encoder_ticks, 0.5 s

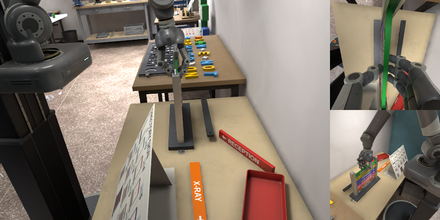R joints -41 26 -8 123 -6 30 17, 456 252 260, 11 2 -99, 99 13 11, 7, tips 0 -16 175, 30 15 178, 0 15 177, -30 15 177. Torso joints 893. Base. Camera 610 -715 623, -19 86 -48, 98 17 -9
1583,2342,1959,3448,1985,2386,2240,7,0,-16,175,30,15,178,0,15,177,-30,15,177,893,0,0,2048

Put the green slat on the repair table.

1572,2252,1946,3432,1934,2509,2217,0,0,12,160,30,-2,171,0,0,171,-30,-1,171,893,0,0,2048
